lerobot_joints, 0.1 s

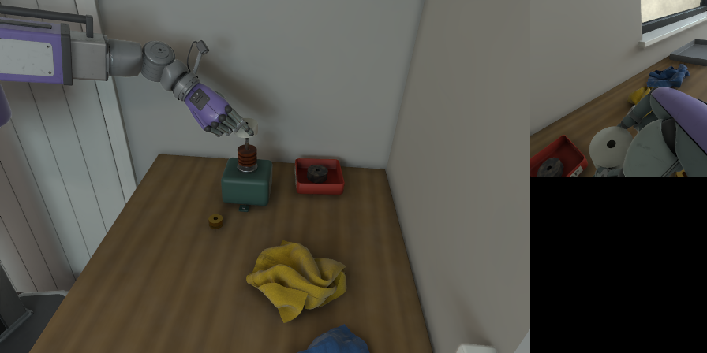R joints -48 78 44 -55 -48 133, 576 426 956, 47 53 -70, 75 -66 0, 24, tips 15 15 122, 15 74 123, 7 32 69, -8 28 65, -17 31 57. Torso joints 694. Camera 938 -260 1353, -34 75 -57, 91 42 1
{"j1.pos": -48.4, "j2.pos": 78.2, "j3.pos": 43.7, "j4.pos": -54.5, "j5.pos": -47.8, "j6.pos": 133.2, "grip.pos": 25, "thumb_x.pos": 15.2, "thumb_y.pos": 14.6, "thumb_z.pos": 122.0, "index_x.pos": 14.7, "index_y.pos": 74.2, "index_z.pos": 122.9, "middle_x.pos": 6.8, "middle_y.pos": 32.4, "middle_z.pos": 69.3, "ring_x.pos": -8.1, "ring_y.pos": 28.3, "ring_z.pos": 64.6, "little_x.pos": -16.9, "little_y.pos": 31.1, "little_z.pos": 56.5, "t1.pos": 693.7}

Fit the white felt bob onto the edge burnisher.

{"j1.pos": -48.2, "j2.pos": 77.6, "j3.pos": 43.5, "j4.pos": -54.4, "j5.pos": -45.9, "j6.pos": 133.2, "grip.pos": 9, "thumb_x.pos": 16.1, "thumb_y.pos": 27.7, "thumb_z.pos": 119.8, "index_x.pos": 16.3, "index_y.pos": 60.1, "index_z.pos": 121.1, "middle_x.pos": 6.8, "middle_y.pos": 32.0, "middle_z.pos": 70.1, "ring_x.pos": -8.3, "ring_y.pos": 28.4, "ring_z.pos": 63.4, "little_x.pos": -16.3, "little_y.pos": 30.7, "little_z.pos": 57.6, "t1.pos": 693.7}
